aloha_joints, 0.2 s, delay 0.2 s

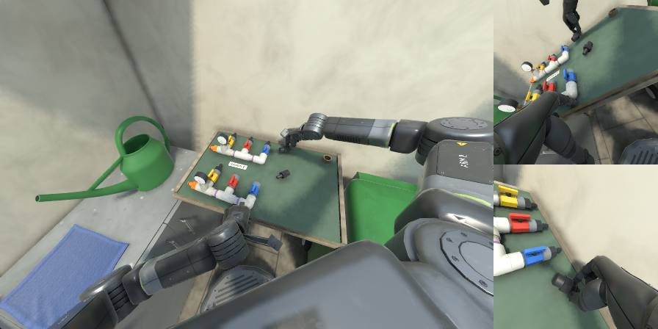R joints 81 67 -103 93 54 -42 54, 519 -413 60, 0 0 -100, 99 -15 0, 2, tips 16 36 124, 17 61 125, 6 45 62, -10 43 56, -22 41 51. L joints 32 9 -80 124 2 -99 58, 255 -87 39, 0 0 -100, -90 45 0, 96, tips 15 12 123, 24 -105 125, 6 -106 125, -10 -40 66, -21 -39 60. Torso joints 371. Base. Head -20 49. Camera 65 -30 599, 61 -23 -76, -35 -94 0
[0.554, 0.154, -1.389, 2.160, 0.034, -1.733, 1.021, 1.00, 0.015, 0.012, 0.123, 0.024, -0.105, 0.125, 0.006, -0.106, 0.125, -0.010, -0.040, 0.066, -0.021, -0.039, 0.060, 1.417, 1.177, -1.793, 1.622, 0.936, -0.737, 0.941, 0.02, 0.016, 0.036, 0.124, 0.017, 0.061, 0.125, 0.006, 0.045, 0.062, -0.010, 0.043, 0.056, -0.022, 0.041, 0.051, 0.371, 0.000, 0.000, 0.000, -0.357, 0.863]

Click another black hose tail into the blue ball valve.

[0.555, 0.159, -1.388, 2.171, 0.039, -1.736, 1.014, 1.00, 0.015, 0.011, 0.123, 0.023, -0.106, 0.124, 0.006, -0.107, 0.125, -0.010, -0.040, 0.066, -0.021, -0.039, 0.060, 1.517, 1.212, -1.867, 1.809, 1.090, -0.660, 0.603, 0.00, 0.018, 0.053, 0.118, 0.019, 0.045, 0.120, 0.006, 0.045, 0.063, -0.011, 0.043, 0.056, -0.021, 0.041, 0.052, 0.370, 0.000, 0.000, 0.000, -0.357, 0.863]
